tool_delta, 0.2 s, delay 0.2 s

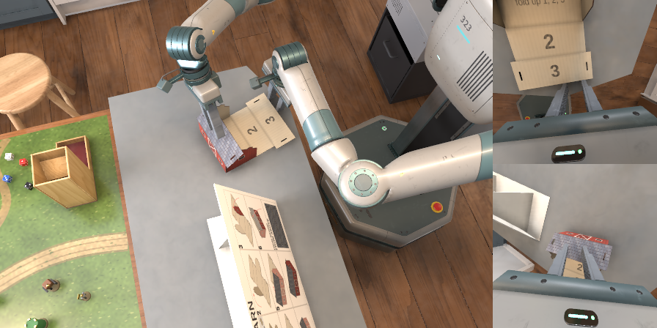R -87 987 492, 19 92 -35, -47 40 79, 33. L 79 1080 627, -7 99 13, -53 -15 84, 34. Base. Camera 1937, -1 93 37, 100 1 0

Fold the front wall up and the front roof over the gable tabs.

R497502505500499501501 L511497475474506509499 B500500500
